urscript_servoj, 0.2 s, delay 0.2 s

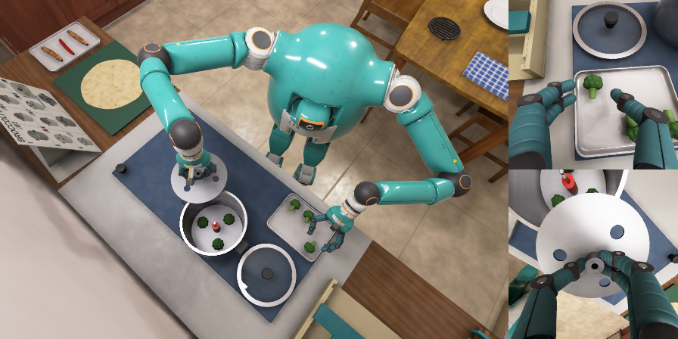R joints 94 74 -61 102 -79 99 -61, 471 -270 234, 1 -1 -100, 36 -93 1, 15, tips 0 -17 145, 12 15 146, -12 15 146. L joints 52 63 -44 126 -135 67 -47, 498 159 82, 57 -28 -77, -47 -88 -2, 50, tips 0 34 146, 12 -33 147, -12 -33 146. Torso joints 465. Base. Camera 731 -32 1028, -39 -10 -92, -33 94 4
servoj([1.6401, 1.2989, -1.0708, 1.7721, -1.3870, 1.7362, -1.0678]) # right
rq_move(225) # right
set_thumb([0.000, -0.017, 0.145]) # right
set_index([0.012, 0.015, 0.146]) # right
set_middle([-0.012, 0.015, 0.146]) # right
servoj([0.8989, 1.0973, -0.7729, 2.1943, -2.3600, 1.1612, -0.8288]) # left
rq_move(153) # left
set_thumb([0.000, 0.034, 0.146]) # left
set_index([0.012, -0.033, 0.147]) # left
set_middle([-0.012, -0.033, 0.146]) # left
set_torso([0.465])
set_base([0.000, 0.000, 0.0000])

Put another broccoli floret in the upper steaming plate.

servoj([1.7602, 0.9822, -1.1541, 1.3866, -1.4660, 1.7479, -0.9691]) # right
rq_move(254) # right
set_thumb([0.000, 0.005, 0.134]) # right
set_index([0.012, -0.002, 0.139]) # right
set_middle([-0.012, -0.002, 0.139]) # right
servoj([0.8957, 1.0964, -0.7745, 2.1923, -2.3605, 1.1576, -0.8300]) # left
rq_move(152) # left
set_index([0.012, -0.034, 0.147]) # left
